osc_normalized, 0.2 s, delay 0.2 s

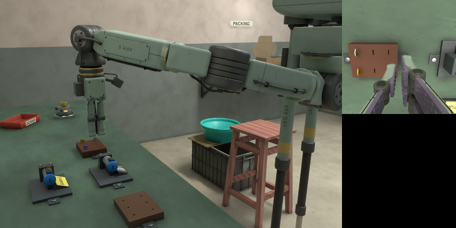R 702 -435 902, 0 0 -100, 32 95 0, 7. Camera 1151 274 1158, -71 -66 -25, -68 73 0

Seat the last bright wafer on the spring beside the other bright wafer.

[-0.056, -0.136, -0.069, 0.000, 0.000, 0.000, 0.86]
